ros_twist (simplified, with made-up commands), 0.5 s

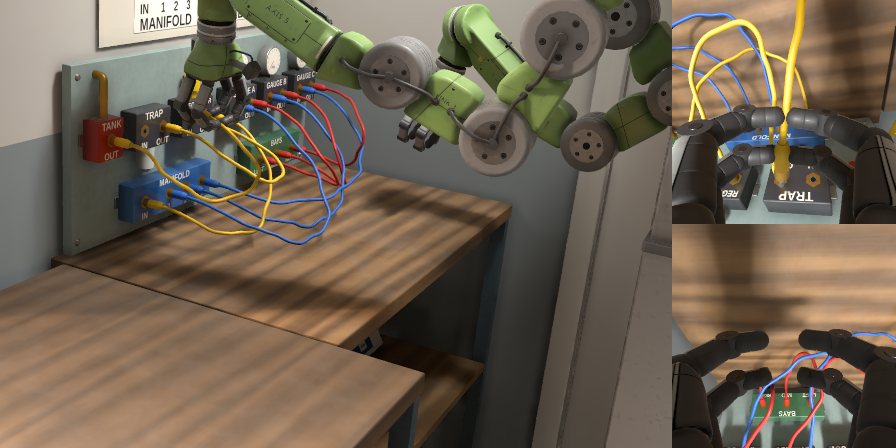R 431 -200 139, 31 0 -95, 0 100 0, 23, tips 19 -19 131, 18 19 131, -18 19 130, -18 -19 131. L 617 236 218, 11 -17 -98, 23 96 -14, 0, tips 18 8 129, 18 -7 129, -18 -13 128, -18 11 128. Base. Camera -221 1525 589, 40 -86 -32, -89 -45 9

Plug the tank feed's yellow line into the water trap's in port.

right_twist: {linear: {x: 0.000, y: 0.001, z: 0.000}, angular: {x: 0.00, y: 0.00, z: 0.00}}
right_gripper: {position: 0.023}
right_thumb: {thumb_x: 0.000, thumb_y: 0.000, thumb_z: 0.000}
right_index: {index_x: 0.000, index_y: 0.000, index_z: 0.000}
right_middle: {middle_x: 0.000, middle_y: 0.000, middle_z: 0.000}
right_ring: {ring_x: 0.000, ring_y: 0.000, ring_z: 0.000}
left_twist: {linear: {x: 0.068, y: 0.023, z: -0.070}, angular: {x: -0.10, y: 0.30, z: 0.35}}
left_gripper: {position: 0.000}
left_thumb: {thumb_x: 0.000, thumb_y: 0.000, thumb_z: 0.000}
left_index: {index_x: 0.000, index_y: 0.000, index_z: 0.000}
left_middle: {middle_x: 0.000, middle_y: 0.000, middle_z: 0.000}
left_ring: {ring_x: 0.000, ring_y: 0.000, ring_z: 0.000}
cmd_vel: {linear: {x: 0.000, y: 0.000}, angular: {z: 0.000}}
